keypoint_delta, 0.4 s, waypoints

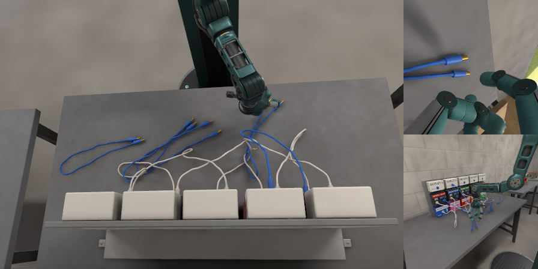R 132 967 458, 51 76 39, 62 -65 44, 34, tips 0 29 106, 20 12 153, -20 12 152. Base. Camera 1799, -11 94 32, 99 11 0

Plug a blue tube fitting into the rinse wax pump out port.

R503507484478504510469500532t500500500i500500500m500501500 B500500500
